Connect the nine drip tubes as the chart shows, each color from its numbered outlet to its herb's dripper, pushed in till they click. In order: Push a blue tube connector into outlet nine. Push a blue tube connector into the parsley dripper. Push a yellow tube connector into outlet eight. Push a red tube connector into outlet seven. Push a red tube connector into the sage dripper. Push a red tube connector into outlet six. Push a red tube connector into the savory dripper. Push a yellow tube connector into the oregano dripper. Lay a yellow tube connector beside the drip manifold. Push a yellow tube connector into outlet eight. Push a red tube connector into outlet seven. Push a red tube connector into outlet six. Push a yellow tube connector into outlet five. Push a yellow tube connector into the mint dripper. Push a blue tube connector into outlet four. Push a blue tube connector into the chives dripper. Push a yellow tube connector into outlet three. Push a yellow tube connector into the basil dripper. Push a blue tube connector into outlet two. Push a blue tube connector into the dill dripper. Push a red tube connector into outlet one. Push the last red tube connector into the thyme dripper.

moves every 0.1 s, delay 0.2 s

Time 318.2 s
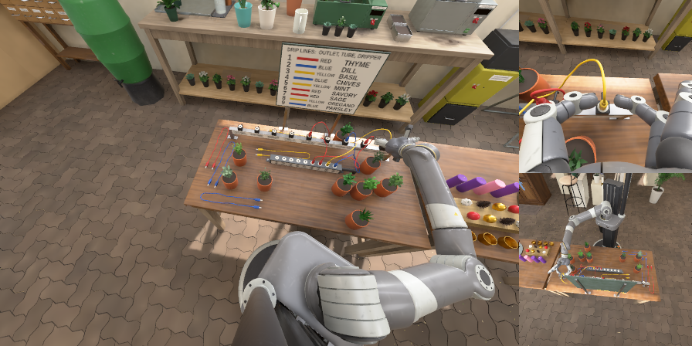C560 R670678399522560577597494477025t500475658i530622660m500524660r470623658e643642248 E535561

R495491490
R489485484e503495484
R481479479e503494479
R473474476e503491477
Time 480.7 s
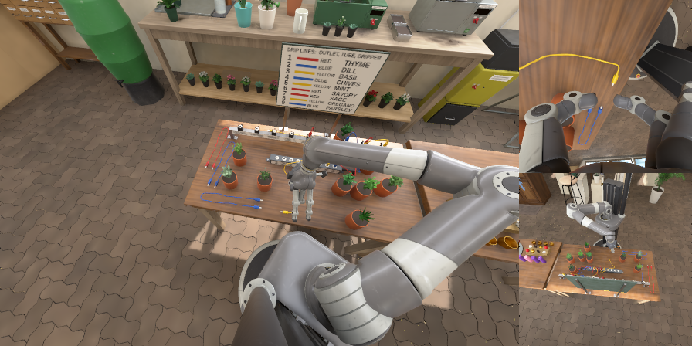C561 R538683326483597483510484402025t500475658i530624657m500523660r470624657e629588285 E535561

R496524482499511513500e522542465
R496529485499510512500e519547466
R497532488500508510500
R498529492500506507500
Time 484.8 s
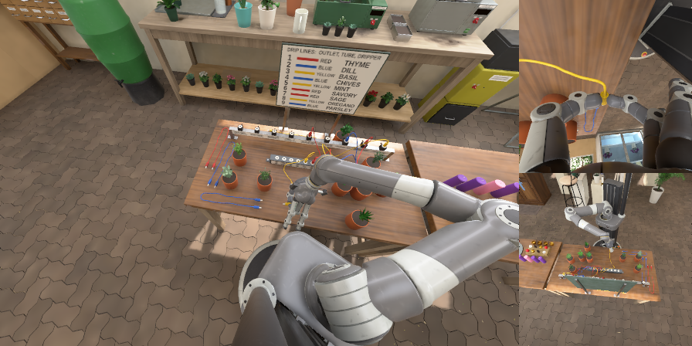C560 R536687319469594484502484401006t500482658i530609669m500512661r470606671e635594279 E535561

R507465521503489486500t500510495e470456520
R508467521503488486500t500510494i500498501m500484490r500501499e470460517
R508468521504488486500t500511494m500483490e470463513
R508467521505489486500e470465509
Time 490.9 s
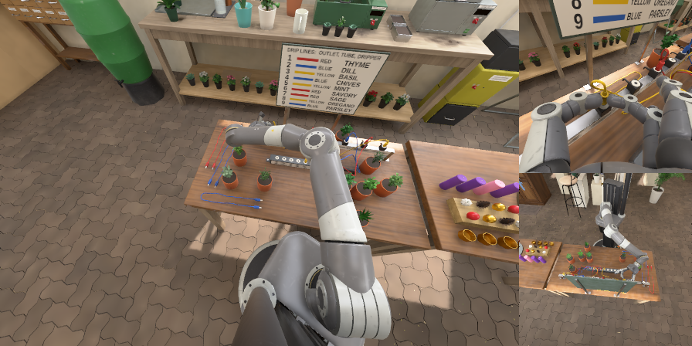C560 R521679424570543558565495424006t500483658i530594676m500512661r470595676e547607334 E535561

hold
R500509499
R501505500
R501500499
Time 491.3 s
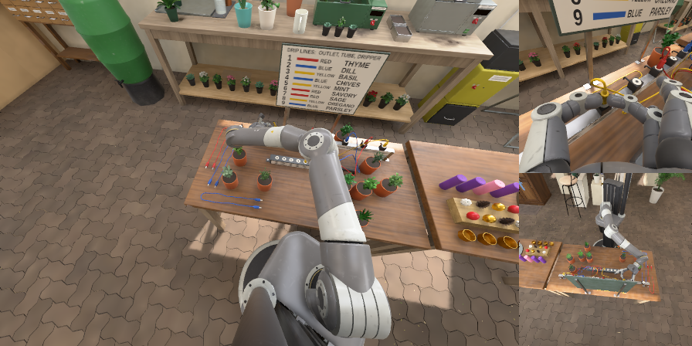C560 R521681424570543558565496425006t500483658i530594676m500512661r470595676e547608334 E535561

R501498499
hold
hold
Rt500508495m500487492
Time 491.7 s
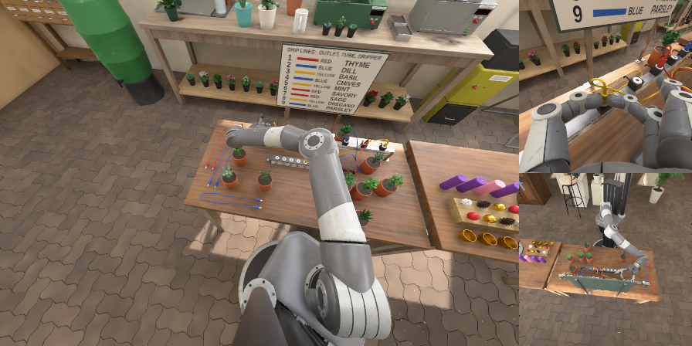C561 R521681423569543557565495425006t500483659i530594676m500512661r470595676e547608334 E535561

Rt500499500m500499500
Rt500498500m500501500
Rt500497500m500503500
R500499500t500496500m500505500
Rt500492500i500509496m500510500r500509496
Rt500494499i500519490r500519490
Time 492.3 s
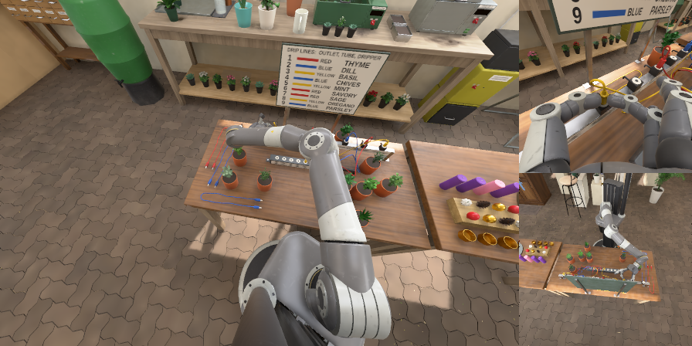C560 R521681423570543557565495425009t500481659i530594676m500513661r470595676e547607334 E535561

Rt500497499i500523486m500506499r500520489
Ri500519487r500517488
Rr500512490
Ri500507494r500509493
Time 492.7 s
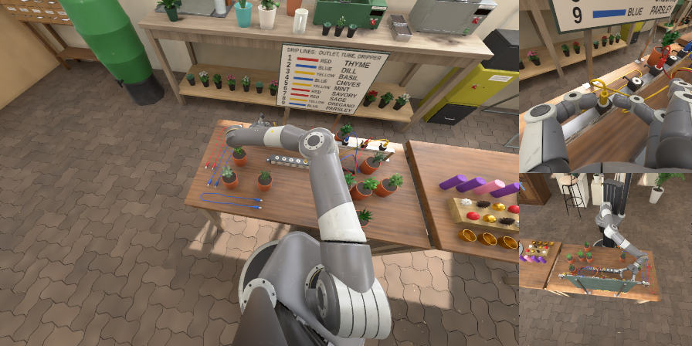C561 R521681423570543557565495425024t500475658i530617664m500522660r470615665e547607334 E535561

Ri500504496r500506495
R499499499
R496498496i500504496r500501499
R491495492e497499500
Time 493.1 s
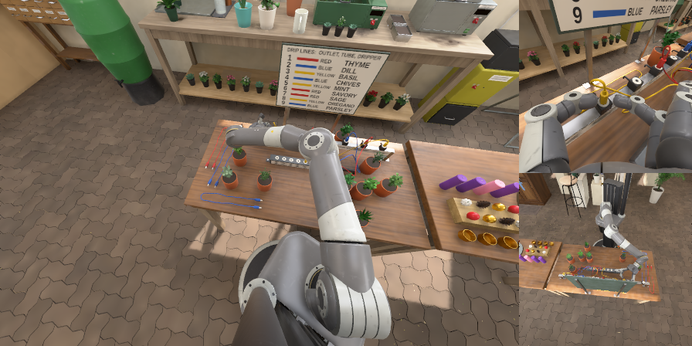C561 R521681423570543557565495425024t500475657i530621660m500522660r470624658e547607334 E535561

R486490489499500501500e496496500
R483483486498500502500
R482473484498500503500
R485466481496499504500
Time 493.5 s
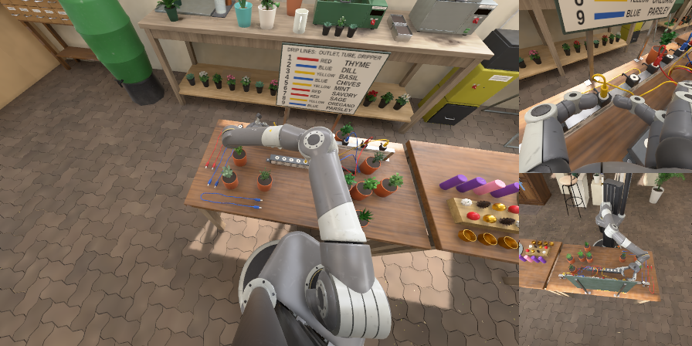C561 R517678419569545557566495425024t500475658i530621660m500522660r470624657e546606334 E535561

R490463479494496505500e517467494
R496464477493492505500e530467492
R503468475492489505500e540469490
R506470474492488506500e546472487
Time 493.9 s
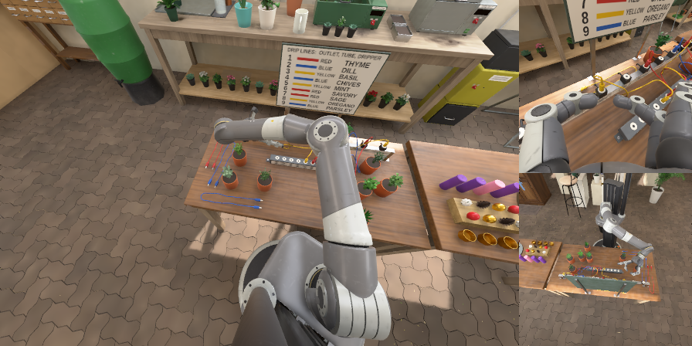C561 R510663411563553558570495429024t500475658i530621660m500522660r470624657e549594332 E535561

R507471474491487506500e546477485
R507472474490487505500e544482484
R507472473490487504500e541484483
R507473474490487503500e539488482
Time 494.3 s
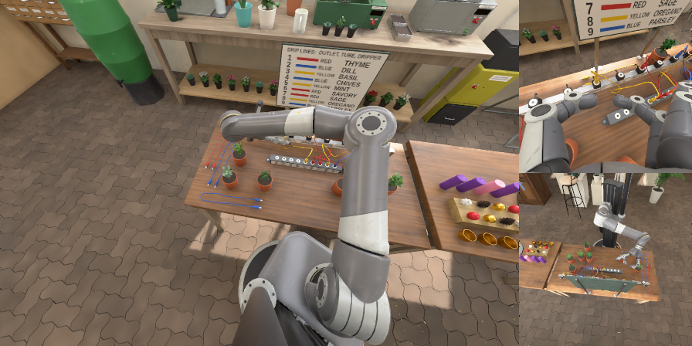C560 R512650399546564561583493445024t500475658i530621660m500522660r470624657e568581326 E535561

R506475475490487503500e536493483
R505480476491487503500e533499485
R504486477491486502500
R503492478491485501500
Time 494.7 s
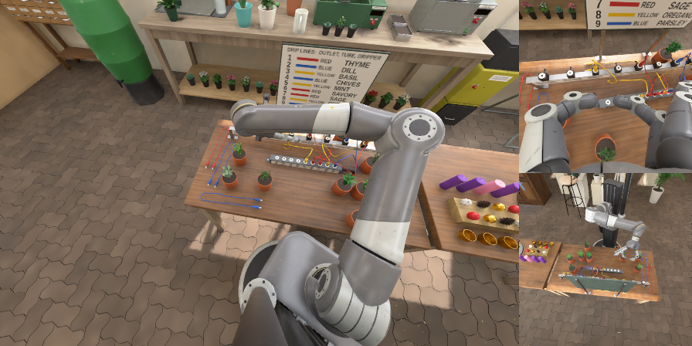C560 R514639388530575560593491464024t500475658i530621660m500522660r470624657e585576319 E535561

R502494479492485501500
R501495479492485501500e523513492
R501496478492486500500e520513493
R501497479493486499500e517513494
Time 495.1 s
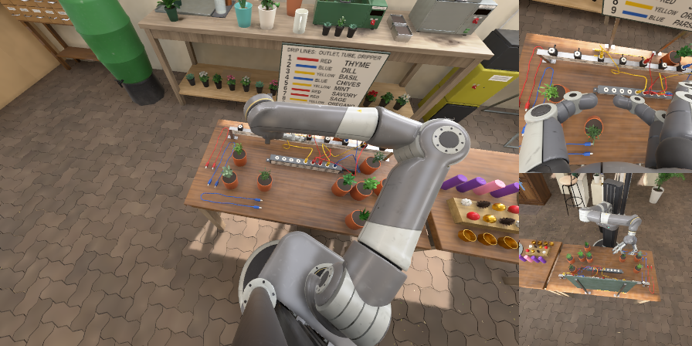C560 R514636377514583554599490491024t500475658i530621660m500522660r470624657e600580313 E535561

R500496479493485499500e515512494
R501496479492485499500e513510494
R501496479492486498500e509508496
R500496479492486498500
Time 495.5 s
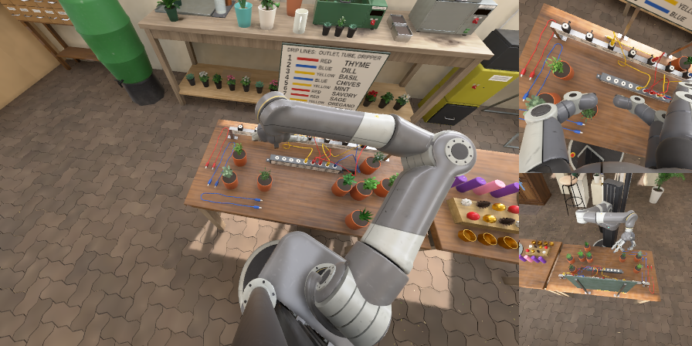C560 R514634368504587549599489511024t500475658i530621660m500522660r470624657e605584311 E535561

R500497479492485497500
R501496479493485497500
R500496479493486497500e503502498
R499496479493486496500e501502500
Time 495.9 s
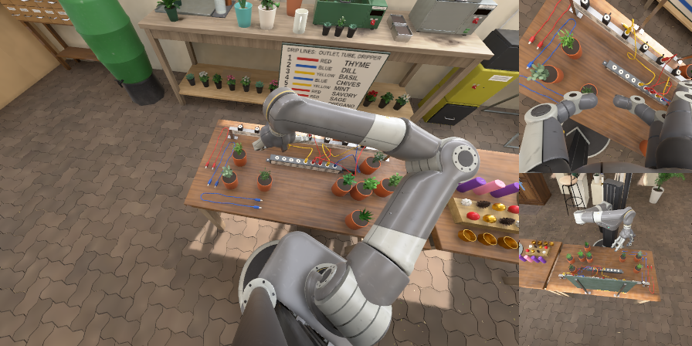C560 R514633359498592539593487535024t500475658i530621660m500522660r470624657e609587309 E535561

R499496480494486495500
R500497480494486495500
R500497479494485495500
R498500480494485495500e496499503
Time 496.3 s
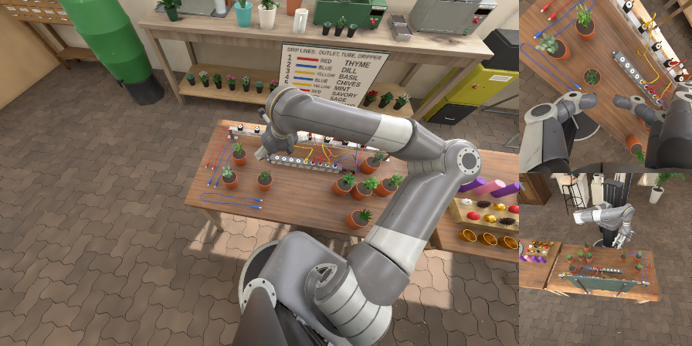C561 R514631349496595530582486555024t500475658i530621660m500522660r470624657e611588308 E535561

R496505482494486495500e493501506
R494511485495486494500e491503509
R493516487496486494500e490505510
R491518487496486494500e487507512
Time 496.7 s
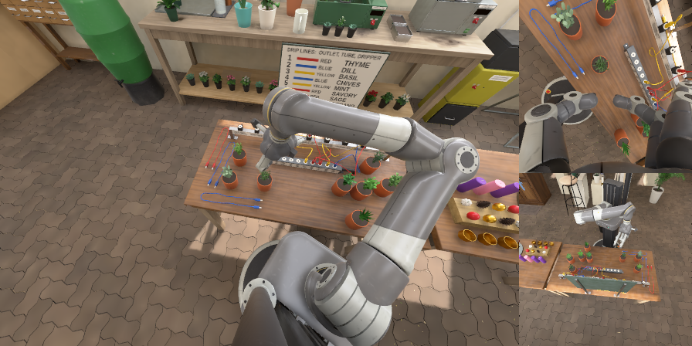C560 R513633340499598521564485575024t500475658i530621660m500522660r470624657e608588310 E535561

R491519488496486493500e485506513
R491519488496486493500e485507513
R491519488497486493500
R491519487498486493500
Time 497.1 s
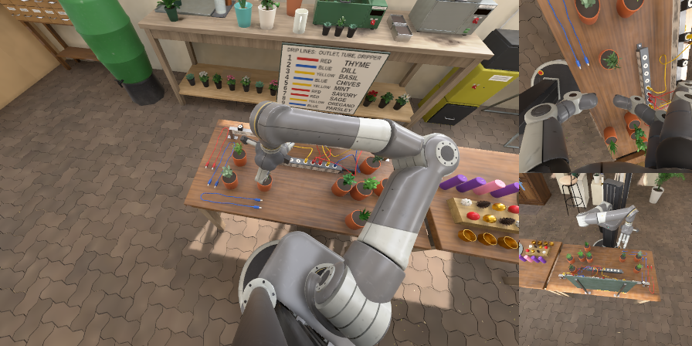C561 R509640335504599516547484587024t500475658i530621660m500522660r470624657e604590314 E535561

R490520487498486493500
R490519487498486494500e482509513
R491519487499486494500e481509512
R492520487499486493500e479508512
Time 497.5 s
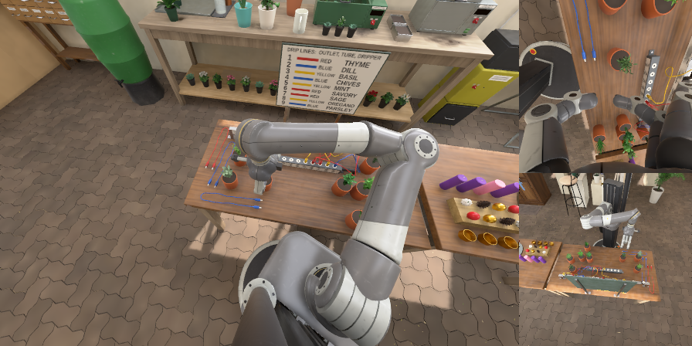C560 R505649329511598514525484595024t500475658i530621660m500522660r470624657e597592319 E535561

R491519487500486493500
R490519487500486493500
R491520487501486493500
R491524489501486493500
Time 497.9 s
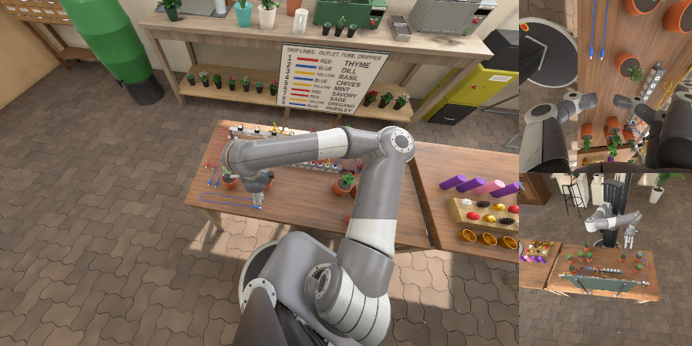C561 R502658324518597516502483599024t500475658i530621660m500522660r470624657e588596324 E535561

R492530492501486493500
R493538495501487494500e479517509
R494545498502488494500e480526509
R495549500502489495500e483539508
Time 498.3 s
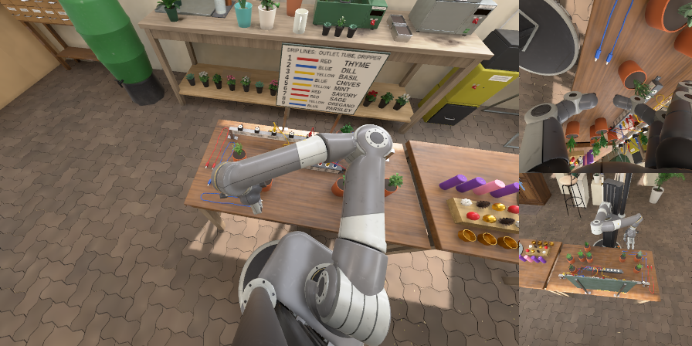C560 R498670320525594522479483596024t500475658i530621660m500522660r470624657e577599329 E535561

R496549502502492497500e490544506
R497545502501495499500
R498541501e499538499
R498532501501499500500e500534498
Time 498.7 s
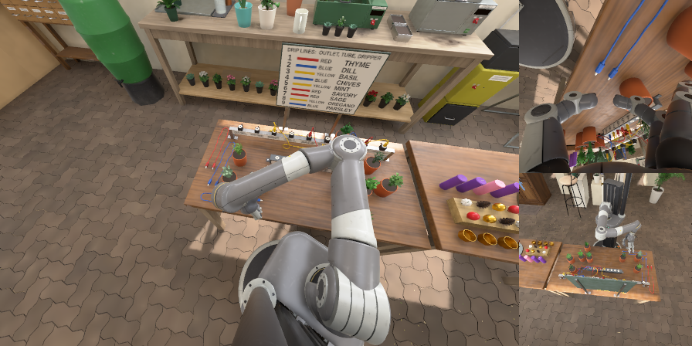C561 R496691320529592528465483592024t500475658i530621660m500522660r470624657e569614332 E535561

R499521501
R500512500500500501500
hold
hold
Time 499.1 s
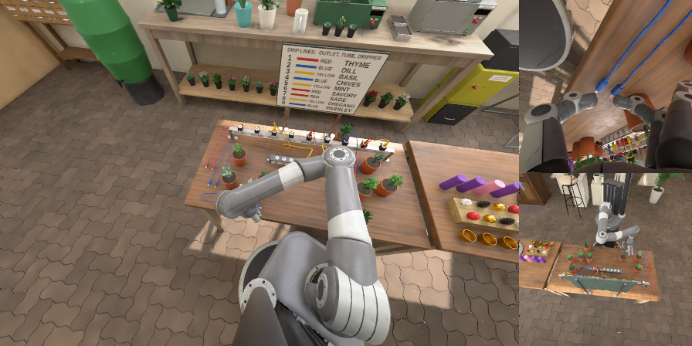C560 R495703321529591529463483591024t500475658i530621660m500522660r470624657e568627332 E535561

hold
hold
R500504500500501500500
R500510500500503500500
R499514500500503500500
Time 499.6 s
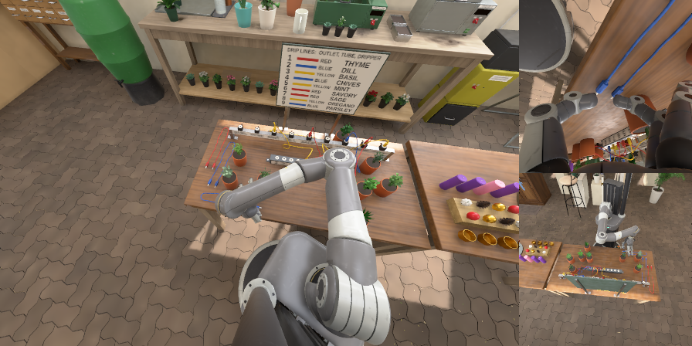C560 R495704321528591529463483591024t500475658i530621660m500522660r470624657e569629331 E535561

R500514501500502500500e501513498
R501511500e501514497
R500506500e501509498
R500502500e500503499
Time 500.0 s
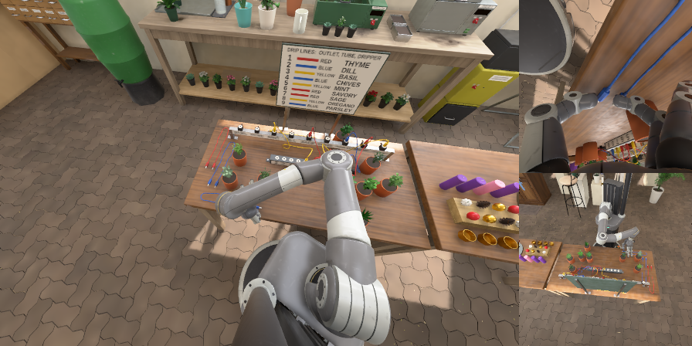C560 R495709321530591528467483593024t500475658i530621660m500522660r470624657e568632331 E535561

R500501500
hold
hold
Rt500505500i500504497m500495500
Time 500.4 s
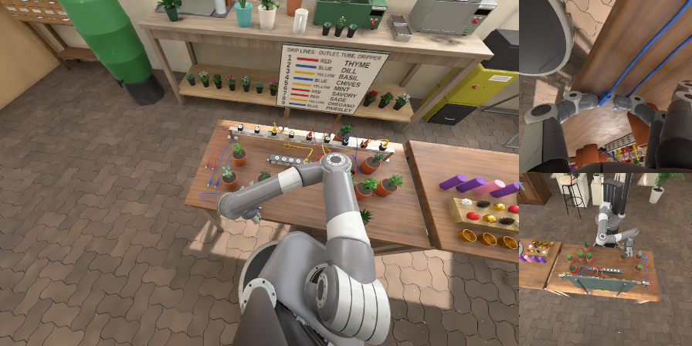C560 R495711321530591528467483593024t500475657i530621660m500522660r470624657e568635331 E535561

hold
Rm500495500
Rt500503500m500495500
Rt500503500m500495500
Rm500499500
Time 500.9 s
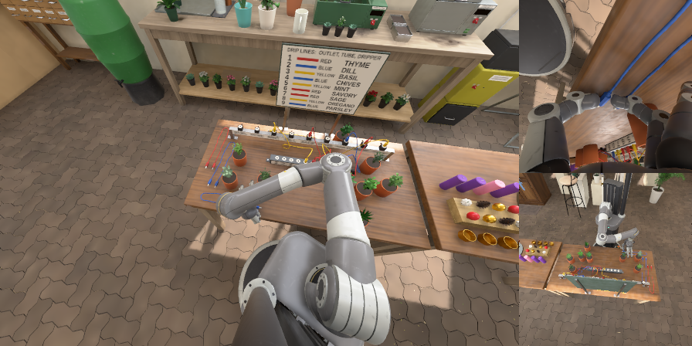C560 R495711321530591528467483593015t500480657i530624657m500518660r470624657e568635330 E535561

Rt500499500m500499500
Rt500504497i500497503m500491495r500497503
Rt500509494i500493506m500483490r500493506
Rt500507496i500493506m500488493r500493506
